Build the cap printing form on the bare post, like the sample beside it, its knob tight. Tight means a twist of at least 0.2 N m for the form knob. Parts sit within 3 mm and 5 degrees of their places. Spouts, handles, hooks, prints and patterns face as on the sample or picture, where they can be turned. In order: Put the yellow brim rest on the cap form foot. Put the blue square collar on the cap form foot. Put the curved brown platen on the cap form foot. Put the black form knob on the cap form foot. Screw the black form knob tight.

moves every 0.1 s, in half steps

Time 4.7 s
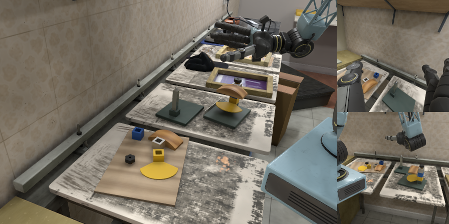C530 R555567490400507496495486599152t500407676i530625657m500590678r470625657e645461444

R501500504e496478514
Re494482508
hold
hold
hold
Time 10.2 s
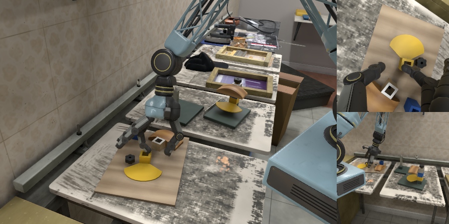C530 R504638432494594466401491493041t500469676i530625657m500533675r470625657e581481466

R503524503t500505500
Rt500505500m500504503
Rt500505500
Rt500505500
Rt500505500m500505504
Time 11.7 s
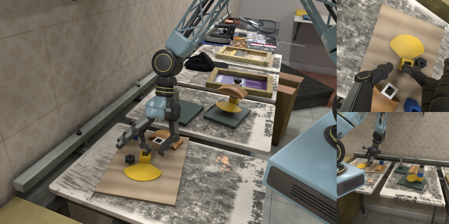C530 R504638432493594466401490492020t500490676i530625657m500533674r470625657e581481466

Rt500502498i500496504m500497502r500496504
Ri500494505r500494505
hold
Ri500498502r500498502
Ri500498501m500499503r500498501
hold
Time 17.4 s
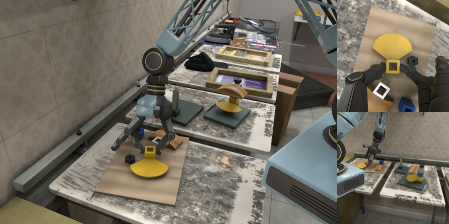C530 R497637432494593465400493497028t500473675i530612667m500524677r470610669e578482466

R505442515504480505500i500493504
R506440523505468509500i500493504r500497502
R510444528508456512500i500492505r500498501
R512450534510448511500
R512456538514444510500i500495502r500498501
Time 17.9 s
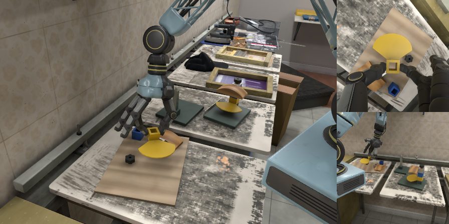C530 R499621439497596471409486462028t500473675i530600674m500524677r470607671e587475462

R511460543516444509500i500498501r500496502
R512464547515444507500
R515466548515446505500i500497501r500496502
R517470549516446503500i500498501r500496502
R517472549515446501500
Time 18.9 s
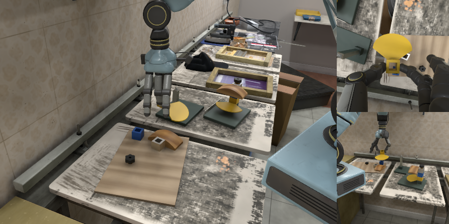C530 R507606464511599501484503401028t500473675i530594676m500524677r470597676e597469459

R518480555511448490500
R517482553511446488500r500498500
R517484553508446487500
R517484553507446485500
R518484555505446483500
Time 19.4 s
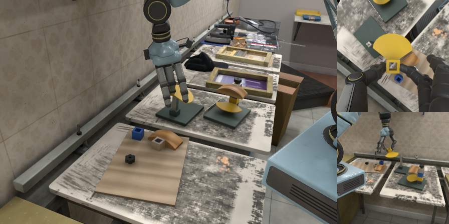C530 R511601478518597515532509406028t500473675i530594676m500524677r470594676e599470461

R518486555502446482500
R518488557502446482500
R518490557500446481500
R518492557498446482500
R516500558497450484500e491524529
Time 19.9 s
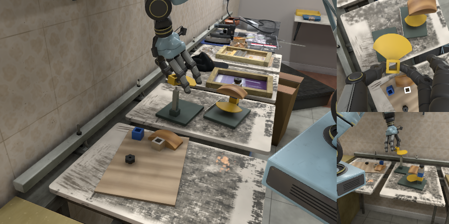C530 R515598491523594524570500429028t500473675i530594676m500524677r470594676e601472466

R518506557495458487500
R518520551497470491500
R512530540498482494500
R506530523499492498500
R501524510
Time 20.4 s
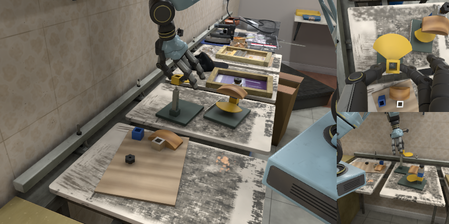C530 R518603503524594526585493448028t500473675i530594676m500524677r470594676e603478473

hold
R502506499
hold
hold
hold
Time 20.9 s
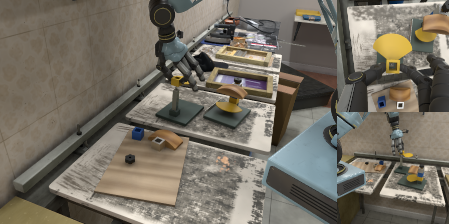C530 R518604502524593526585493448028t500473675i530594676m500524677r470594676e603478474

hold
R501504502502500499500
R498510501502498499500
R498518501502498499500
R500524500502498499500
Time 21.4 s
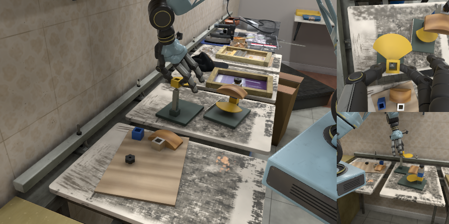C530 R518606502524593528586493449028t500473675i530594676m500524677r470594676e602479474

R502528499
R503528501502500499500
R503528501
R501528502
R501534502
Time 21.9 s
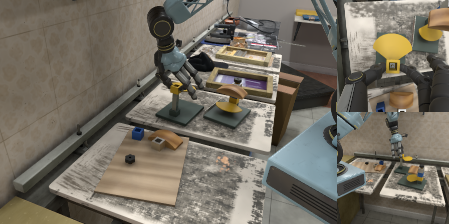C530 R518613502525593529586493449028t500473675i530594676m500524677r470594676e599481476

R501540502
R501548502e465528515
R501550502e464532517
R503552503
R503550501
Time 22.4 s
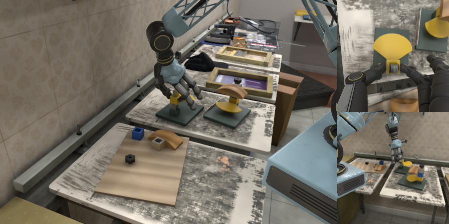C530 R518624502525593529586493449028t500473675i530594676m500524677r470594676e595488480

R501544502
R501536502
R501524504
R503516501t500519493m500470488
Rt500507498m500489497
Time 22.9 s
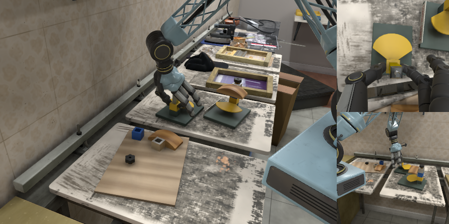C530 R518632502525593529586493449028t500473675i530594676m500525678r470594676e592492483

Rt500499500m500500501
Rm500501500
Rt500499500
Rm500500499
Rt500497500i500504498m500503500r500504498
Rt500493500i500512494m500507500r500512494
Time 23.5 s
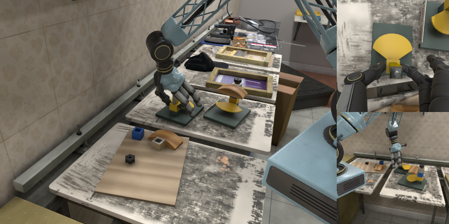C530 R518632502525593529586493449033t500471676i530595676m500527678r470594676e592492483

Rt500490500i500520489m500509500r500516491
Rt500494500i500517490m500506500r500520488
Ri500514491r500513491
Ri500511492r500509494
Ri500508494r500507495
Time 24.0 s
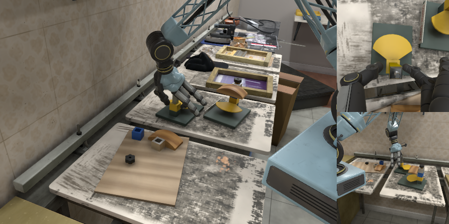C530 R518632502524593529586493449050t500462676i530620661m500535678r470617662e592492483

Ri500504496
Rr500505496
Ri500503497
Ri500503497
Rt500499500i500503497m500501500
R501494502i500503497
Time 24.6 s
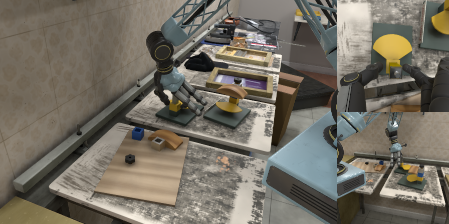C530 R518632502524593529586493449050t500462676i530620661m500536678r470624657e592492483

R501486502501502502500i500503497
R497474497501508504500i500503497
R492466490503516508500
R488466485507528513500i500503497e485480476
R487474481509540518500i500503497
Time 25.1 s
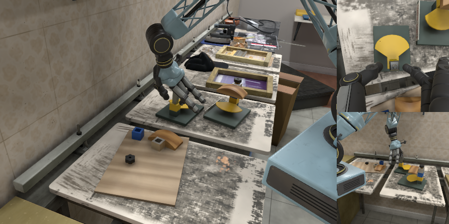C530 R516625500523593529580499439051t500462676i530617663m500536678r470624657e593487479

R486480484510550522500
R486482484509556525500
R487484481509560525500
R487486481509560525500i500506495
R485488482507560525500e479484469
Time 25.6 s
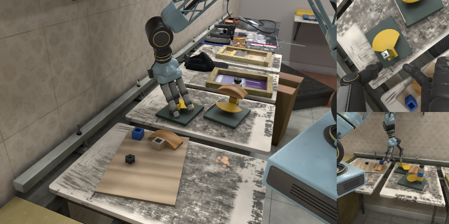C530 R513620496518594528544517412051t500462676i530616665m500536678r470624657e592480472

R485488482507560525500e481486471
R485488482505560526500i500505496
R485488482505560526500i500505496
R484490480504560524500i500505496
R484492480502560525500i500504496
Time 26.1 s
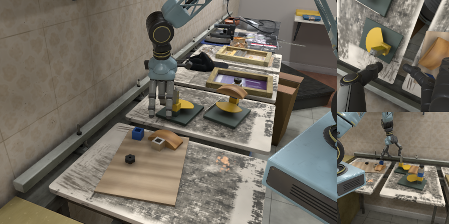C530 R508617490510596526482527406051t500462676i530622659m500536678r470624657e592475464

R484492480502560525500
R487490481502560525500i500503497
R484490480500560523500i500505496e477488470
R485490482498562524500e477490472
R485492482498562524500i500502498e476490468
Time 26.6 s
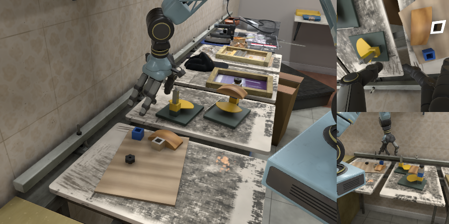C530 R503614484503597524430519431051t500462676i530625657m500536678r470624657e590470457

R486492479498562524500e475490464
R484492478497560522500
R484494478495560523500
R484494480495560523500
R484494480493562522500
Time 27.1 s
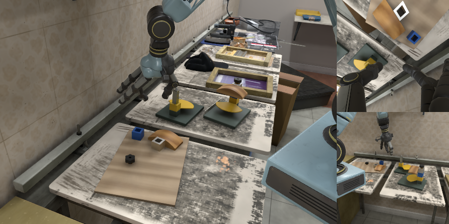C530 R498612479495597523402500478051t500462676i530625657m500536678r470624657e589466448

R484496480493562522500
R485498482491562522500
R484498478491560522500
R484500478490560520500
R484504478490560520500
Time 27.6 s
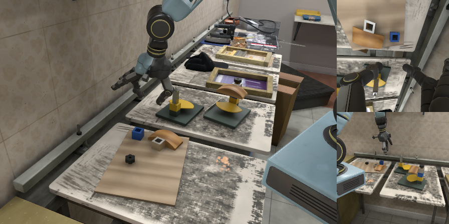C530 R494611473488597520408482534051t500462676i530625657m500536678r470624657e586463441

R484506480488562521500
R484508480488562521500
R485512482486560520500e465504474
R487516481486560520500e463506475
R488520485486560520500
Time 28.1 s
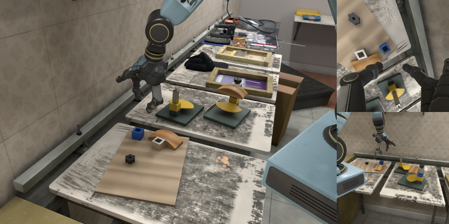C530 R489613467481597519444474579051t500462676i530625657m500536678r470624657e583462435

R489522487484560521500
R490524489484560521500
R492528490483560519500
R495530491481558519500
R496530495483554517500
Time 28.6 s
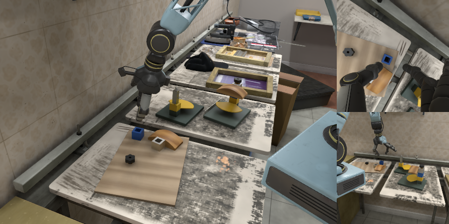C530 R486619463474595517497482598051t500462676i530625657m500536678r470624657e577463431

R499532498484548514500
R499536498488538513500
R500538500491526510500
R500534500495514504500
R501524502498506501500
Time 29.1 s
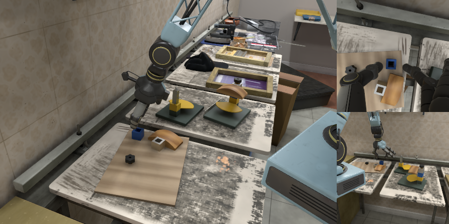C530 R485628463470594516528493596051t500462676i530625657m500536678r470624657e570466430

R501514502
hold
hold
hold
hold
R503506501t500501500m500498500
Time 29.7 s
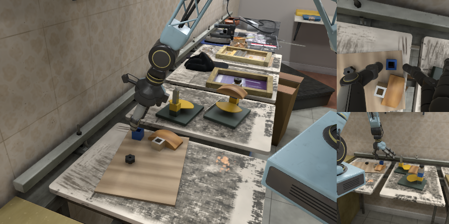C530 R485629463470594516529493595051t500462676i530625657m500536678r470624657e569467430

R501514502t500502500i500499501m500496500
R501528502t500508499i500495504m500488498r500495504
R501538502t500501500i500500499m500499500r500501500
R501544502i500501499
R503544501t500501501m500500501
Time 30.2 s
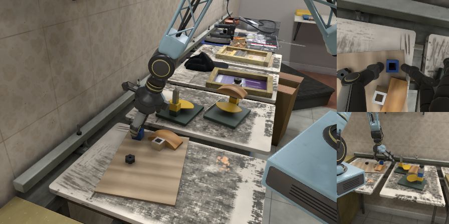C530 R485637462471594516529493595044t500465676i530624657m500532678r470624657e564471431

R501532504t500504500m500496500
R503522503
R501510504t500505500m500495500
Rt500505500m500496500
Rt500505500m500496500
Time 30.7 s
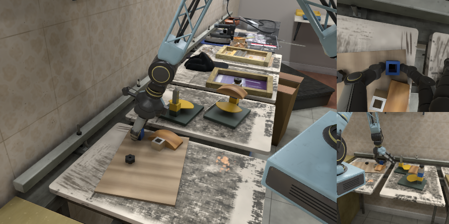C530 R485641462470594516529493595032t500471676i530624657m500526678r470625657e560474431

Rt500501500m500499500
Rt500506498i500497503m500489497r500497503
Rt500513496i500493506m500478492r500493506
Rt500519493i500493506m500471488
R503494501i500492506r500492506
R503482503t500520493i500492506m500472489r500492506
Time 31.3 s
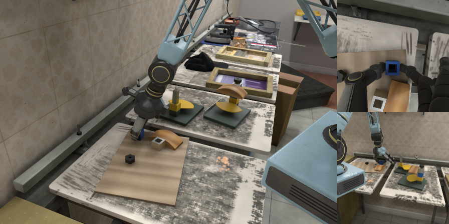C530 R485640462471594516529493595029t500472675i530617663m500524677r470617663e560473431

R504462505i500492506r500492506
R505444509i500492505r500492505
R515424518498504501500i500492505r500492505
R523412528498508501500i500492505r500492505e553460477
R534406543500510500500i500492504r500492505
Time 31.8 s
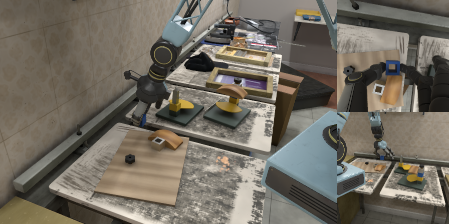C530 R487624465471594517532493595028t500472675i530605672m500524677r470605671e574465430

R543408555500510500500
R548414564498512501500
R553420570497512499500i500495502
R556428574499512498500
R559434577500512500500
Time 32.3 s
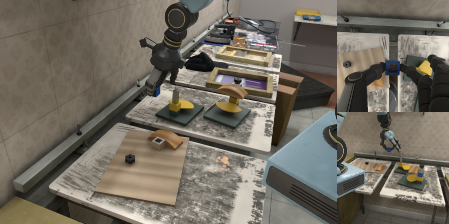C530 R500602481472594520541493591028t500472675i530596676m500524677r470599675e594456428

R564444579500512500500
R566456585499512498500
R565486581499510498500
R557518575500510500500
R540546552500508500500
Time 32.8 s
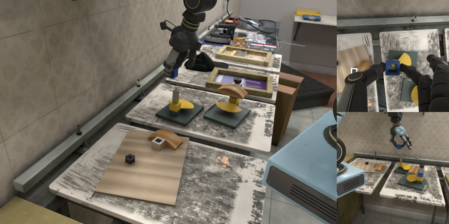C530 R515594500474594522550493586028t500472675i530595676m500524677r470599675e603454430

R520558527
R507548508
R503532501
R502516499
hold
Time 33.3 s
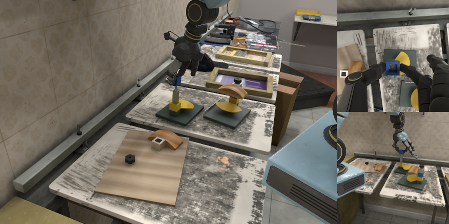C530 R518604503475594523551493585028t500472675i530595676m500524677r470599675e599457436

hold
hold
hold
hold
R501502504
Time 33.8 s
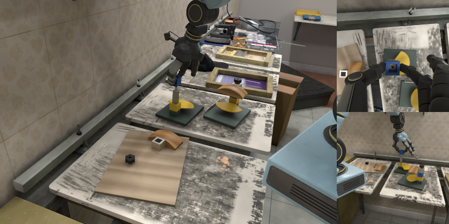C530 R518604503475594523552493585028t500472675i530595676m500524677r470599675e599457436

hold
R503502503
hold
hold
R505506502
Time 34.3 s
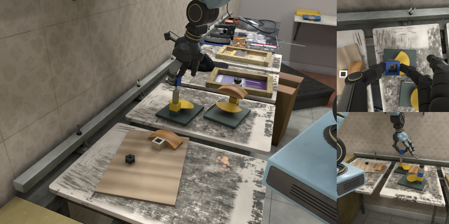C530 R518604503475594523552493585028t500472675i530595676m500524677r470599675e599457436

R507510502
R509516501e484504497
R510522503
R508526504
R505526502
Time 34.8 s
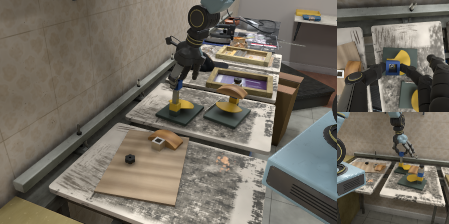C530 R520609503475594523551493585028t500472675i530595676m500524677r470599675e599458439

R503524501
R503526501
R503532501
R503538503
R501542504
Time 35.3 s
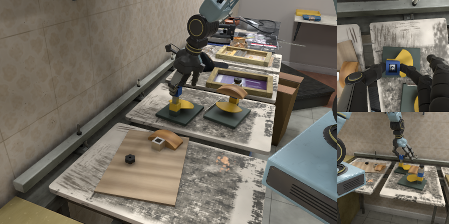C530 R520615503475594523552493585028t500472675i530595676m500524677r470599675e595460442

R503544503
R503542503
R503534503
R503524503
R501516504t500514495m500478492
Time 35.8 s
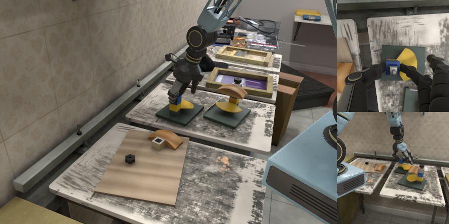C530 R520624503475594523551493585028t500472675i530595676m500524677r470599675e591464447

Rt500505499m500492498
Rt500499500m500500501
Rm500501500
hold
Rt500500499m500501499
Rt500498500m500503500
Rt500493500i500510495m500508500r500508495
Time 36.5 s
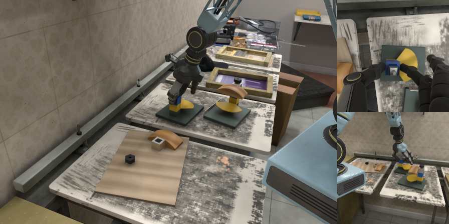C530 R520625503475594523551493585035t500469675i530595676m500528678r470599675e590464447

Rt500490500i500519489m500509500r500514491
Rt500493500i500520488r500515490
Rt500497500i500518488r500515489
Ri500511492r500512491
Ri500508494r500509493
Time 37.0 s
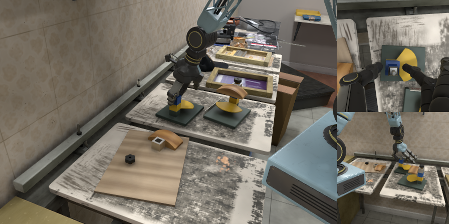C530 R520625503475594523551493585051t500461676i530621660m500536678r470621660e590464447

Rr500505496
hold
Ri500501499
hold
R503502501t500498500m500503500
R503496501t500495500m500506500
R503486501t500491500m500509500
R503470503t500489500m500511500
